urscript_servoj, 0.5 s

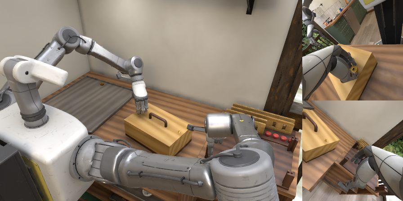R joints 42 122 -56 122 -82 31 -162, 447 -442 176, 0 0 -100, 100 9 0, 70, tips 12 8 134, 25 94 136, 6 94 135, -11 94 131. L joints 111 33 -128 80 -4 59 65, 569 -22 129, 0 0 -100, 67 75 0, 21, tips 15 -31 134, 25 -69 135, 6 -69 135, -11 -66 131. Torso joints 643. Base. Camera -247 -572 866, 71 41 -57, 49 -87 -2
servoj([0.7358, 2.1235, -0.9848, 2.1359, -1.4323, 0.5467, -2.8343]) # right
rq_move(84) # right
set_thumb([0.012, 0.008, 0.134]) # right
set_index([0.025, 0.094, 0.136]) # right
set_middle([0.006, 0.094, 0.135]) # right
set_ring([-0.011, 0.094, 0.131]) # right
servoj([1.9295, 0.5711, -2.2377, 1.3983, -0.0699, 1.0231, 1.1416]) # left
rq_move(203) # left
set_thumb([0.015, -0.031, 0.134]) # left
set_index([0.025, -0.069, 0.135]) # left
set_middle([0.006, -0.069, 0.135]) # left
set_ring([-0.011, -0.066, 0.131]) # left
set_torso([0.643])
set_base([0.000, 0.000, 0.0000])

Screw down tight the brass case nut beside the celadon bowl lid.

servoj([0.7358, 2.1232, -0.9855, 2.1351, -1.4316, 0.5462, -2.8355]) # right
rq_move(83) # right
set_thumb([0.011, 0.007, 0.134]) # right
set_middle([0.006, 0.093, 0.135]) # right
servoj([2.0072, 0.7224, -2.2897, 1.7805, 0.0672, 0.3493, 1.6156]) # left
rq_move(188) # left
set_thumb([0.015, -0.028, 0.134]) # left
set_index([0.025, -0.073, 0.135]) # left
set_middle([0.006, -0.073, 0.135]) # left
set_ring([-0.011, -0.070, 0.131]) # left
